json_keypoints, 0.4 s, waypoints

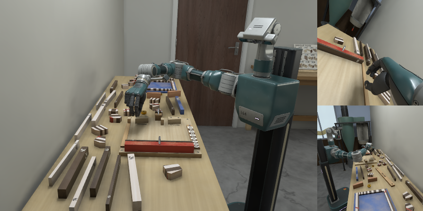R 549 -215 926, 22 22 -95, 74 60 31, 18, tips 16 31 123, 23 64 125, 7 64 124, -10 40 65, -21 39 59. Base. Camera 1009 742 1316, -48 -82 -32, -86 50 3
{"arm": {"points": [522.0, -241.4, 1040.0, 534.6, -226.7, 920.1, 562.5, -204.1, 931.7], "thumb": [15.6, 31.1, 123.3], "index": [23.5, 63.7, 125.1], "middle": [6.6, 63.9, 124.2], "ring": [-9.8, 40.4, 65.2], "little": [-21.2, 39.3, 58.9]}, "base": [0.0, 0.0, 0.000]}

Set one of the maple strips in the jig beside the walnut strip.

{"arm": {"points": [506.4, -378.0, 1040.5, 519.9, -371.4, 919.7, 557.5, -357.2, 931.9], "thumb": [14.6, 28.5, 124.3], "index": [23.5, 65.4, 125.1], "middle": [6.6, 65.6, 125.3], "ring": [-9.8, 40.4, 65.3], "little": [-21.1, 39.3, 59.9]}, "base": [-0.1, 0.1, 0.000]}
